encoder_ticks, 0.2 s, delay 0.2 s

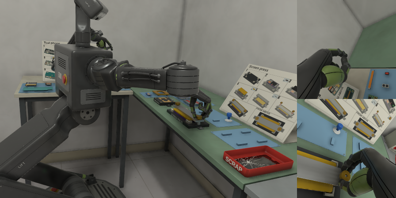R joints 116 74 -116 130 56 -82 87, 431 -336 54, 3 -2 -100, 88 -47 3, 19, tips 16 31 124, 23 64 125, 6 67 125, -10 41 58, -21 40 52. L joints 2 69 56 134 62 -108 35, 327 468 231, 31 16 -94, -85 -39 -34, 0, tips 33 -78 94, 29 -110 121, 5 -40 64, -10 -37 59, -22 -38 55. Torso joints 233. Base. Camera -331 -1019 403, 55 78 -28, 83 -56 8
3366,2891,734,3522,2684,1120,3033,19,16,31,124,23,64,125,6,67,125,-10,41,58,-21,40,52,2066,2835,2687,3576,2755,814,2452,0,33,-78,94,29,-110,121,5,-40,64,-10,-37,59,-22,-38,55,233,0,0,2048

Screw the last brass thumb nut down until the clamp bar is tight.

3326,2672,749,3382,2871,820,3621,4,16,40,122,23,58,124,6,58,122,-11,42,57,-21,41,52,2066,2834,2688,3576,2755,814,2450,0,33,-78,95,29,-110,121,5,-40,64,-10,-37,58,-22,-38,55,233,0,0,2048
